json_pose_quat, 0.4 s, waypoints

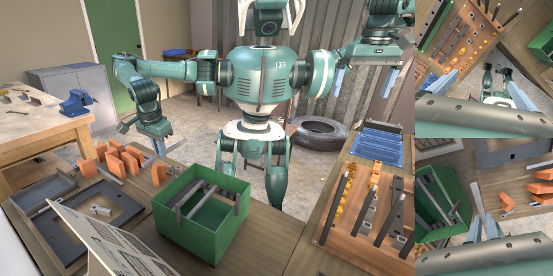R 406 -317 204, -12 6 -99, -48 -88 1, 11. L 339 241 394, 0 0 -100, 0 -100 0, 110. Base. Camera 972 -78 574, -87 -14 -48, -14 99 -2
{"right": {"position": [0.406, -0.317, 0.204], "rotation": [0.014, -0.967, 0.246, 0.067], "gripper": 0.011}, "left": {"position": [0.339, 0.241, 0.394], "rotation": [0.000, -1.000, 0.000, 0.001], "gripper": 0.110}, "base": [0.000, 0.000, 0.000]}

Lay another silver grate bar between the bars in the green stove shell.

{"right": {"position": [0.487, -0.235, 0.224], "rotation": [0.014, -0.973, 0.220, 0.067], "gripper": 0.000}, "left": {"position": [0.340, 0.241, 0.395], "rotation": [0.000, -1.000, 0.000, 0.000]}}
